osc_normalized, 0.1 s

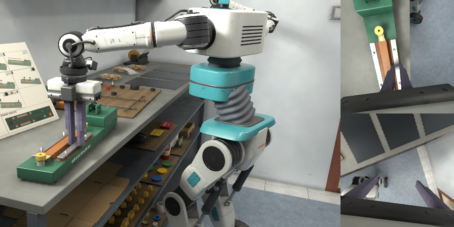R 360 -399 198, 0 0 -100, -13 -99 0, 128. L 74 698 58, 0 0 -100, -88 -47 0, 15. Base. Camera -666 1231 428, 59 -75 -30, -77 -63 5

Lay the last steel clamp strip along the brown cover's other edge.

[0.000, 0.000, 0.000, 0.000, 0.000, 0.000, -1.00, 0.003, 0.001, -0.003, 0.000, 0.000, 0.000, 1.00, 0.000, 0.000, 0.000]
